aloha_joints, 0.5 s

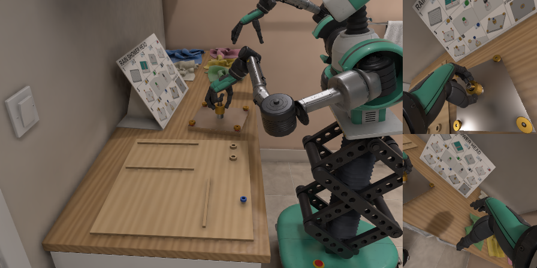R joints 75 99 -35 131 -88 80 -143, 399 -328 239, 0 0 -100, 100 0 0, 96, tips 15 -12 123, 21 106 124, 4 106 125, -13 107 122, -28 104 102. L joints 80 21 -73 108 39 -98 78, 505 -23 71, 0 -2 -100, -100 -6 0, 35, tips 15 -22 124, 24 -73 125, 6 -72 125, -10 -40 65, -21 -39 59. Torso joints 212. Base. Camera 446 1185 625, 10 -87 -49, -100 -10 -3
[1.400, 0.375, -1.274, 1.879, 0.675, -1.702, 1.363, 0.37, 0.015, -0.022, 0.124, 0.024, -0.073, 0.125, 0.006, -0.072, 0.125, -0.010, -0.040, 0.065, -0.021, -0.039, 0.059, 1.305, 1.725, -0.608, 2.294, -1.537, 1.402, -2.501, 1.00, 0.015, -0.012, 0.123, 0.021, 0.106, 0.124, 0.004, 0.106, 0.125, -0.013, 0.107, 0.122, -0.028, 0.104, 0.102, 0.212, 0.000, 0.000, 0.000]

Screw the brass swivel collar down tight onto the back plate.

[1.396, 0.526, -1.248, 1.909, 0.889, -1.342, 0.794, 0.16, 0.017, -0.048, 0.117, 0.023, -0.060, 0.122, 0.006, -0.060, 0.121, -0.010, -0.040, 0.063, -0.021, -0.039, 0.057, 1.305, 1.728, -0.611, 2.293, -1.535, 1.398, -2.504, 1.00, 0.015, -0.012, 0.123, 0.021, 0.106, 0.124, 0.004, 0.106, 0.125, -0.013, 0.107, 0.122, -0.028, 0.104, 0.102, 0.212, 0.000, 0.000, 0.000]
